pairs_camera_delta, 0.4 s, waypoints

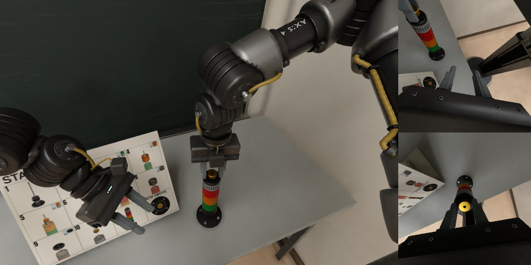R 35 108 505, 0 75 66, 100 -6 7, 34. L -124 191 418, 63 67 39, -22 64 -74, 40. Base. Head -17 41. Camera 659, 0 -75 -66

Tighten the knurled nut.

R: position x=+0 y=+0 z=+0 rotation rx=+0.2 ry=+0.1 rz=+0.0 grip=-34 | L: position x=+0 y=+0 z=+0 | base forward=+0 left=+0 turn_left=+0.0 | head pan=+0.1 tilt=+0.0
